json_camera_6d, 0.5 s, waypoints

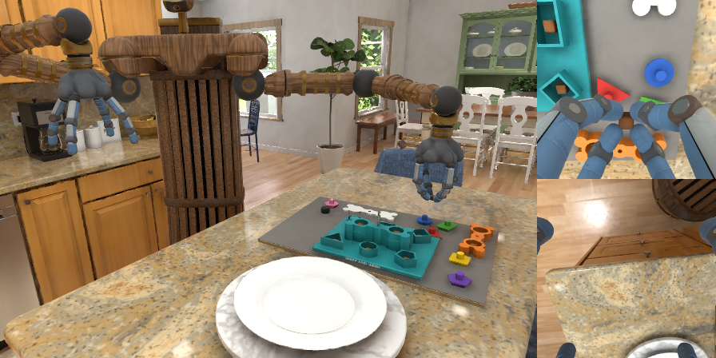R -473 -108 1003, 3 95 31, 100 -2 -2, 195, tips 0 -110 179, 109 0 179, 0 109 179, -109 0 179. L 504 47 1138, 1 95 31, -18 -30 94, 19, tips 0 19 179, 19 0 179, 0 -19 179, -19 0 179. Base. Camera 543, -3 -95 -31
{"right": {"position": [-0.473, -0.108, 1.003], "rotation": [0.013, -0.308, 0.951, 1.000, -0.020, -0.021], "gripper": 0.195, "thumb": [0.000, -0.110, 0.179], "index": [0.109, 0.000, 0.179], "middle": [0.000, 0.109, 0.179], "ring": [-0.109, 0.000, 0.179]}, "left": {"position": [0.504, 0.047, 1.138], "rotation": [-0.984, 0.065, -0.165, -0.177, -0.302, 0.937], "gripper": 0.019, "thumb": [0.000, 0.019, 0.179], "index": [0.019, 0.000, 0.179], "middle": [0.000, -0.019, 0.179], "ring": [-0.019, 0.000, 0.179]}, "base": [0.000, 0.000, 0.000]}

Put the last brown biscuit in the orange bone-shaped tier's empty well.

{"right": {"position": [-0.472, -0.109, 1.003], "rotation": [0.013, -0.310, 0.951, 1.000, -0.019, -0.020], "gripper": 0.195, "thumb": [0.000, -0.110, 0.179], "index": [0.109, 0.000, 0.179], "middle": [0.000, 0.109, 0.179], "ring": [-0.109, 0.000, 0.179]}, "left": {"position": [0.609, 0.097, 1.116], "rotation": [-0.990, 0.067, -0.125, -0.140, -0.301, 0.943], "gripper": 0.004, "thumb": [0.000, 0.011, 0.174], "index": [0.007, 0.000, 0.172], "middle": [0.000, -0.006, 0.172], "ring": [-0.007, 0.000, 0.172]}, "base": [0.000, 0.000, -0.001]}
